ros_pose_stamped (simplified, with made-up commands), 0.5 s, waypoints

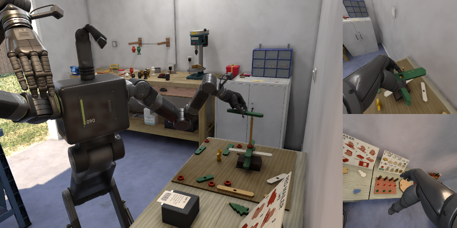R 439 -262 603, 0 0 -100, 100 0 0, 96, tips 15 -12 123, 21 106 124, 4 106 125, -13 107 122, -28 104 102. L 331 622 312, 61 17 -77, 28 -96 0, 13, tips 15 -27 124, 15 -65 125, 7 -45 63, -10 -42 56, -22 -41 51. Base. Camera 1117 -381 739, -77 55 -33, 60 80 -4
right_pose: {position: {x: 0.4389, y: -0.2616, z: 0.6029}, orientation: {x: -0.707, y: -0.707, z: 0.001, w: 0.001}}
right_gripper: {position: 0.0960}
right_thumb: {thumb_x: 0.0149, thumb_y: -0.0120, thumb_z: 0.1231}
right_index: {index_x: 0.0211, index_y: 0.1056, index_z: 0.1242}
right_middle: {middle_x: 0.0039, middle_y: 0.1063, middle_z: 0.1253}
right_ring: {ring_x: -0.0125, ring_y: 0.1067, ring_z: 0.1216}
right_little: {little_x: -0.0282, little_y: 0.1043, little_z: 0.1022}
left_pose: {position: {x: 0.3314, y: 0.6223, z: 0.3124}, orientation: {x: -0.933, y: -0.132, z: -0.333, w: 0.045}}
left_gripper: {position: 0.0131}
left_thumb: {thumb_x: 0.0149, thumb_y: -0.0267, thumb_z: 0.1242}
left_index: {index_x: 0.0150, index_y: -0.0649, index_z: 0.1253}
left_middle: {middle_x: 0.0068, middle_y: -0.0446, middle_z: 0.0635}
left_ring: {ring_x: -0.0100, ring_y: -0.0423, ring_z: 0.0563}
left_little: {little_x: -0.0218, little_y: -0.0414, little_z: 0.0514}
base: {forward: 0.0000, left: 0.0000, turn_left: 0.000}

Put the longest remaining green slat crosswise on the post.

right_pose: {position: {x: 0.4392, y: -0.2616, z: 0.6029}, orientation: {x: -0.707, y: -0.707, z: 0.001, w: 0.001}}
left_pose: {position: {x: 0.3431, y: 0.6684, z: 0.3071}, orientation: {x: -0.914, y: -0.244, z: -0.315, w: 0.082}}
left_gripper: {position: 0.0000}
left_thumb: {thumb_x: 0.0153, thumb_y: -0.0345, thumb_z: 0.1223}
left_index: {index_x: 0.0162, index_y: -0.0567, index_z: 0.1232}
left_middle: {middle_x: 0.0068, middle_y: -0.0447, middle_z: 0.0635}
left_ring: {ring_x: -0.0105, ring_y: -0.0419, ring_z: 0.0567}
left_little: {little_x: -0.0214, little_y: -0.0414, little_z: 0.0514}
